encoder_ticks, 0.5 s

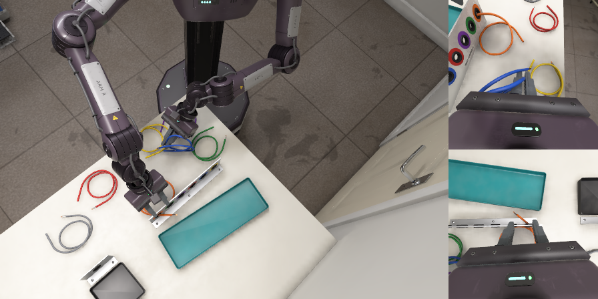R joints 100 38 -118 64 -45 17 -93, 704 -263 107, 39 25 -89, 60 -80 3, 38. L joints 38 2 -61 88 -36 -53 -124, 487 -220 61, 44 -55 -71, -78 -62 0, 5. Torso joints 695. Camera 894 -195 1136, -31 14 -94, 17 98 9
3185,2483,709,2778,1538,2245,993,38,2478,2070,1358,3050,1638,1450,637,5,695

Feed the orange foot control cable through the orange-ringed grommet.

3168,2293,631,2605,1466,2314,920,38,2479,2068,1358,3049,1639,1449,637,0,695
